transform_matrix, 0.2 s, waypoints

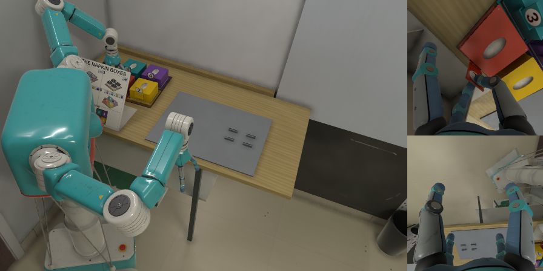R 416 -260 1136, 0 0 -100, -15 99 0, 126, tips 0 -73 124, 73 0 123, 0 73 123, -72 0 123. L 190 563 966, -2 0 -100, 47 88 -1, 0, tips 0 7 123, 83 0 118, 0 -6 124, -83 0 118. Base. Camera 298 -966 2023, 19 69 -70, 98 -18 9
right matrix: -0.989 -0.150 -0.002 0.416 -0.150 0.989 -0.001 -0.260 0.002 -0.001 -1.000 1.136; gripper: 0.126; thumb: 0.000 -0.073 0.124; index: 0.073 0.000 0.123; middle: 0.000 0.073 0.123; ring: -0.072 0.000 0.123
left matrix: -0.885 0.466 -0.017 0.190 0.466 0.885 -0.004 0.563 0.013 -0.012 -1.000 0.966; gripper: 0.000; thumb: 0.000 0.007 0.123; index: 0.083 0.000 0.118; middle: 0.000 -0.006 0.124; ring: -0.083 0.000 0.118
base: 0.000 0.000 0.000

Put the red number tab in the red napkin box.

right thumb: 0.000 -0.072 0.124; index: 0.072 0.000 0.123; middle: 0.000 0.072 0.124
left matrix: -0.882 0.472 -0.021 0.190 0.472 0.882 -0.013 0.563 0.012 -0.022 -1.000 0.958; thumb: 0.000 0.001 0.120; index: 0.084 0.000 0.118; middle: 0.000 0.003 0.120
